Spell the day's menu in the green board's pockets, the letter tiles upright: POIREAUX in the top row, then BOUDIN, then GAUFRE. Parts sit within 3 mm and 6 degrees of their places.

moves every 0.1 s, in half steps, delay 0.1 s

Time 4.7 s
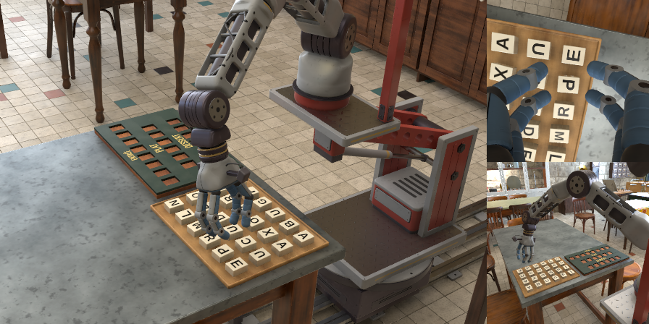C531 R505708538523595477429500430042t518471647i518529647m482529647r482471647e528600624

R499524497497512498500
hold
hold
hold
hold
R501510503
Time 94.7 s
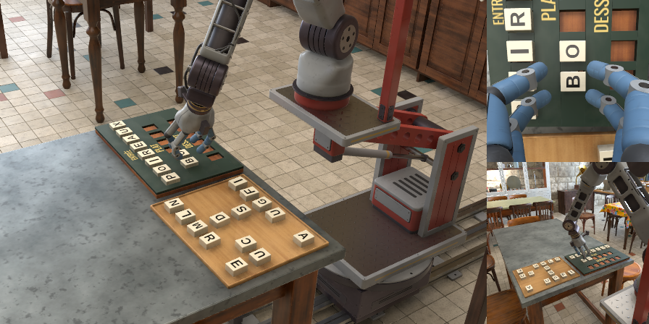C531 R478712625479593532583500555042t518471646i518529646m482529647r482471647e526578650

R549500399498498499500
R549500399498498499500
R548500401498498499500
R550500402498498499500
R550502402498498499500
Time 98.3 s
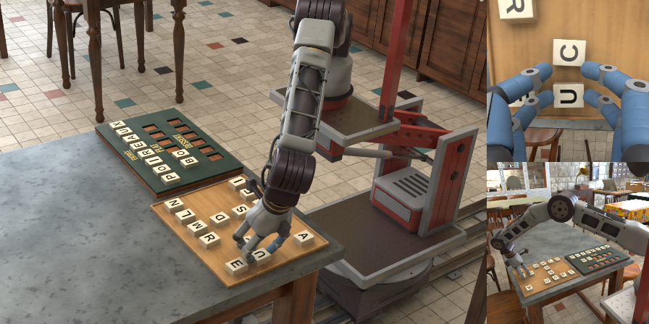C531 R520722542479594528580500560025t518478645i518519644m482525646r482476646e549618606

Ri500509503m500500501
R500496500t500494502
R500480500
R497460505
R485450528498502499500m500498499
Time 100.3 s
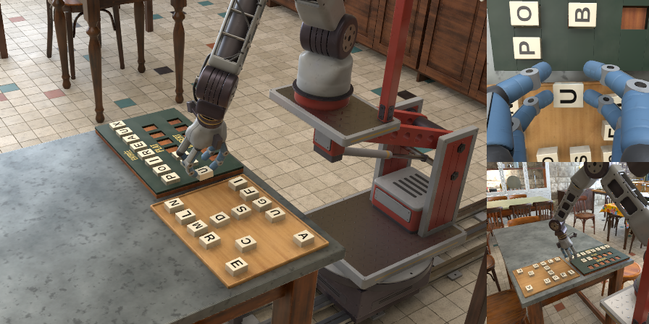C531 R485712610485595527583497556034t518475646i518525647m482526646r482474647e530581643

R448498599r500503499
R448500599501500498500
R448500602501502498500
R449502600501502498500m500496500
R451506594501502498500
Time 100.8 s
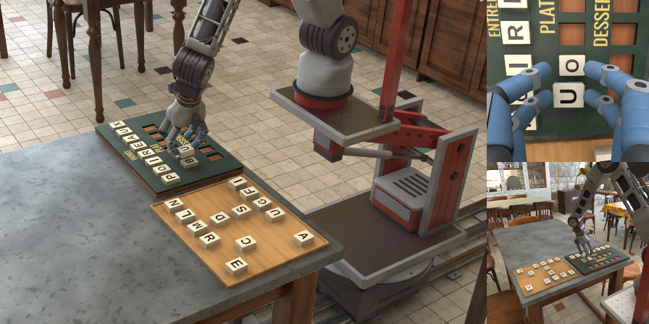C531 R472712635487595528583495555034t518475646i518525647m482526647r482475647e522576656

R458512582
R471522557m500496499r500503499
R485526533500502500500
R493520512
hold
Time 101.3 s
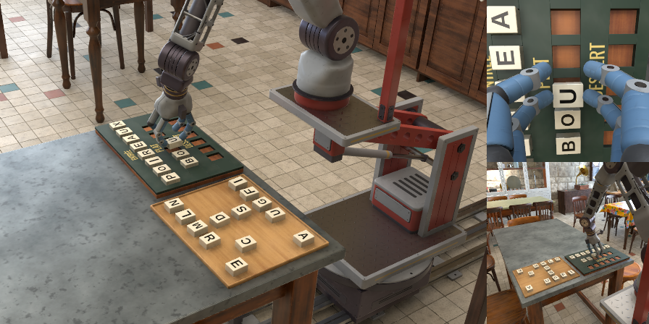C531 R464716651489595528584494554034t518475646i518525647m482525647r482474647e514577663

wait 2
Rr500504499
hold
R500502500
R501506498503498499500
R501508498m500497498
R497508498
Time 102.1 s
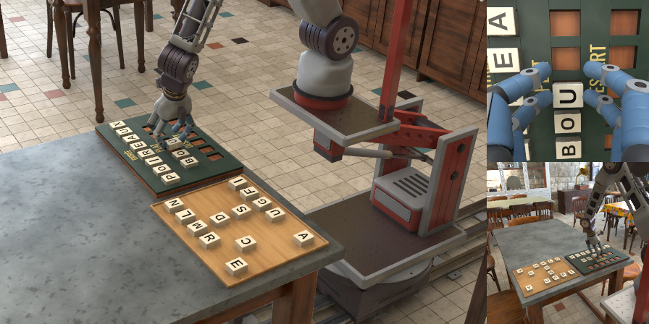C531 R464717651489595528584494554034t518475646i518525647m482525647r482474646e513578663

R497510501503500507500
R503512499505500515500r500504499
R508510498506500517500m500496500
R505506499
Rr500505499
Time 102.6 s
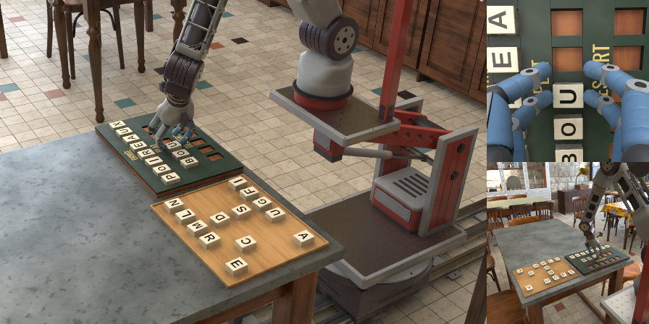C531 R464720650481593531584498555034t518475646i518525647m482525646r482474646e514579660

hold
Rr500504500
Rt500498500i500502500m500498500r500502500
Rt500496500i500504500m500501500r500499500
hold
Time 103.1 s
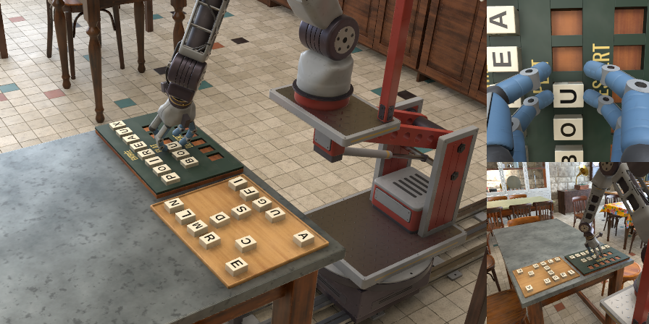C531 R464720650480593532584499555036t518474646i518526647m482526647r482475646e514579659

Rm500501500r500498500
Rm500501500
R500500500m500502500r500498500
R500496500r500498500
R501482498m500502500r500497500
R504468493r500498500
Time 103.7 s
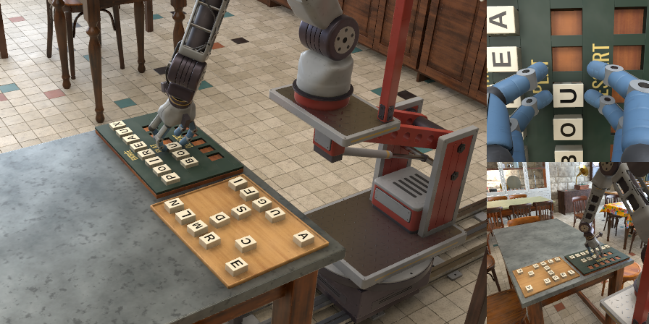C531 R464720650480593532584499555042t518471647i518529647m482528646r482472646e514579660

R515462467500498500500r500499500
R527466435
R536480412500496500500
R538490406498496499500
R540498405498496499500
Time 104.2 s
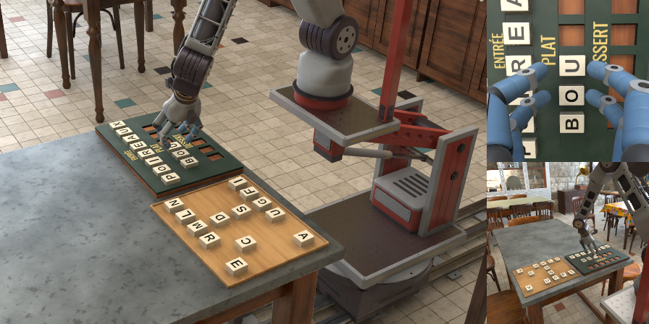C531 R469712639479593531583499556042t518471646i518529647m482529646r482471646e521576657

R540500405498496499500
R541502404498496499500
R540500405498496499500
R540500405498496499500
R540500405498496499500
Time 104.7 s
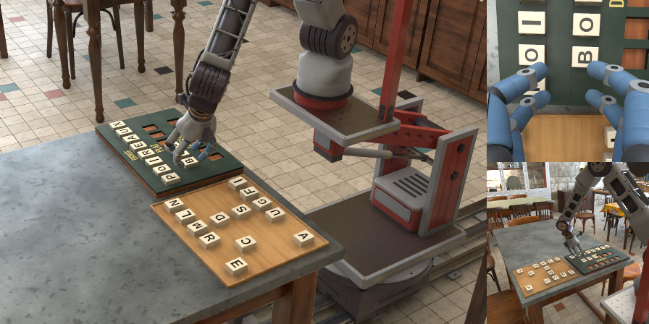C531 R479712615479593530581499559042t518471647i518529647m482529646r482471646e528580645

R540500405498496499500
R540500405498496499500
R540502405
R540502405498496499500
R540508410498496499500
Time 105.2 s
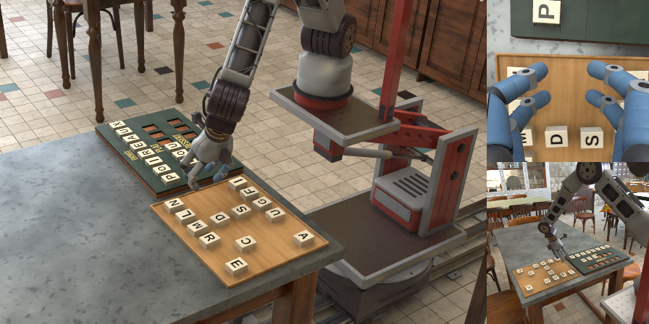C531 R489712591478593529579499561042t518471646i518529647m482529646r482471646e534586634

R536514417496496500500
R526524441
R513526466498498499500
R505520487
hold
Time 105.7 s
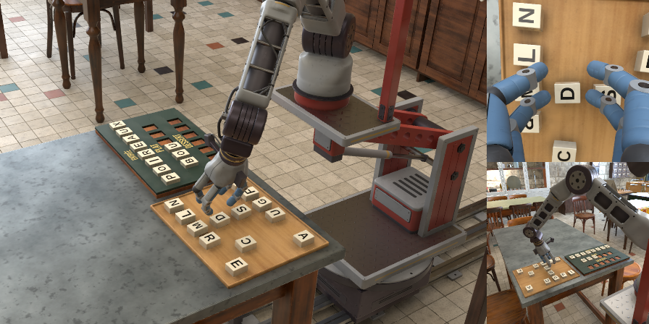C531 R497716574478594527577500563042t518471647i518529647m482529646r482471646e537595624

hold
hold
R500508500
R500516500
R500524500
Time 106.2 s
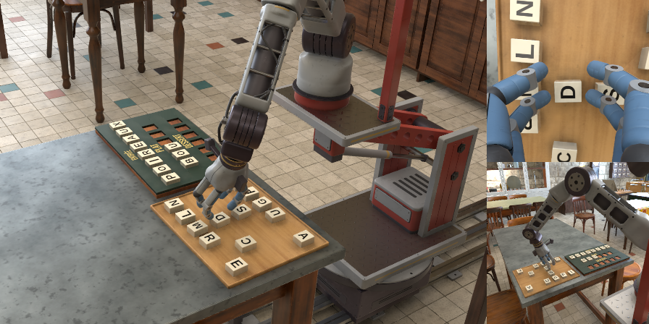C531 R497718574478594526577500564042t518471647i518529647m482529646r482471646e537596623

R500526500
R500518500
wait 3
Rt500502500i500498500m500499500r500501500
Rt500501500i500499500m500499500
Rt500504499i500494498m500494499r500506499
Rt500501500i500498500m500499500r500501500
